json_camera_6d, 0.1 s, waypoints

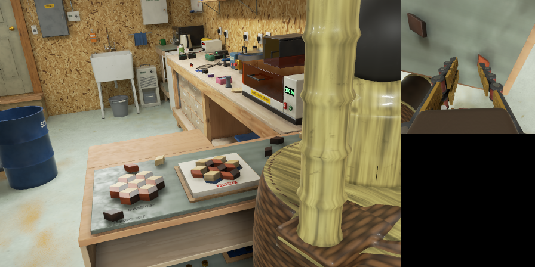R 441 26 1019, 7 93 35, 84 -24 49, 38. Base. Camera 499, -7 -93 -35
{"arm": {"position": [0.441, 0.026, 1.019], "rotation": [-0.540, -0.261, 0.800, 0.839, -0.242, 0.488], "gripper": 0.038}, "base": [0.000, 0.000, 0.000]}

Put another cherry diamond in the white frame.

{"arm": {"position": [0.480, 0.031, 1.032], "rotation": [-0.441, -0.282, 0.852, 0.895, -0.216, 0.391], "gripper": 0.038}, "base": [0.000, 0.001, 0.000]}
